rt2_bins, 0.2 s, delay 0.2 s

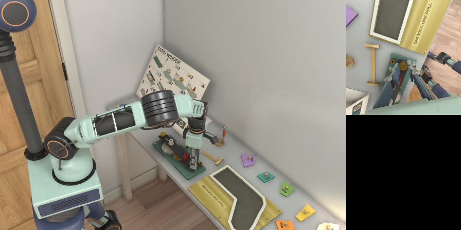R 503 9 72, 0 0 -100, -67 -74 0, 25. Base. Camera 23 -921 1176, 29 72 -63, 93 -38 0

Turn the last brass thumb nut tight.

0 128 128 128 128 128 116 184 128 128 128
